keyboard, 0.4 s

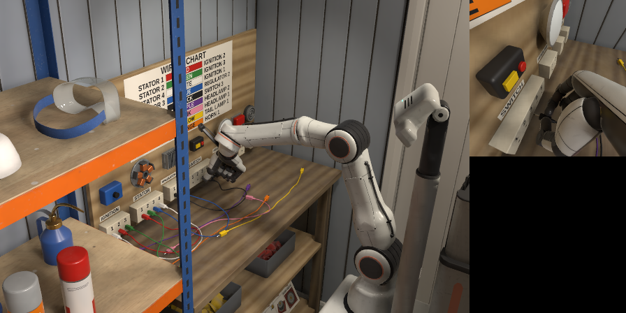R -82 962 1730, -50 86 9, 51 21 84, 0, tips 27 53 154, 28 80 157, 9 64 89, -14 61 79, -31 59 72. Base. Camera 1011, 0 45 89, 100 -1 0

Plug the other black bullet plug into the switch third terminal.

> a5 w4
